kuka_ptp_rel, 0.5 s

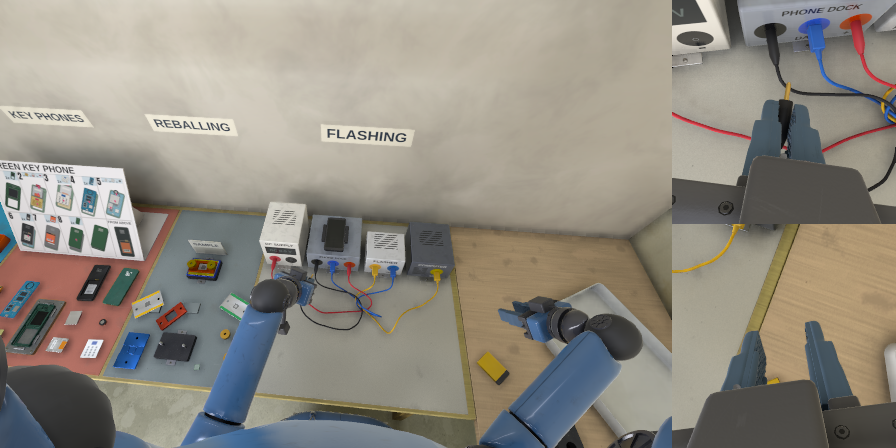R joints 45 -4 112 33 -97 -68, 418 -385 161, 49 28 -83, 50 -87 0, 34. L joints -11 -13 112 5 -63 -7, 470 119 111, 55 -19 -81, -31 -95 1, 10. Torso joints 832. Base. Camera 103 7 896, 59 5 -81, 9 -100 0

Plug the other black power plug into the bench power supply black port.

R: PTP_REL {A1 0.07, A2 -0.03, A3 0.04, A4 0.04, A5 -0.03, A6 -0.05}
R: GRIP(34.1)
L: PTP_REL {A1 6.12, A2 5.06, A3 -8.52, A4 -6.79, A5 3.73, A6 11.23}
L: GRIP(0.0)
